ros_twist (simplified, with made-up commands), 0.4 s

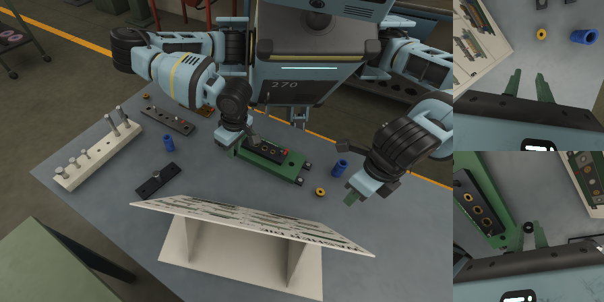R 401 -232 96, 0 -1 -100, 79 -61 1, 20. L 560 71 131, 0 0 -100, -61 79 -1, 31. Base. Camera 827 -223 650, -61 -4 -79, -5 100 -2

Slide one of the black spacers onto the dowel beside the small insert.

right_twist: {linear: {x: -0.042, y: 0.232, z: 0.006}, angular: {x: 0.00, y: 0.00, z: 0.00}}
right_gripper: {position: 0.000}
left_twist: {linear: {x: 0.000, y: 0.000, z: -0.001}, angular: {x: 0.00, y: 0.00, z: 0.00}}
left_gripper: {position: 0.031}
cmd_vel: {linear: {x: 0.000, y: 0.000}, angular: {z: 0.000}}
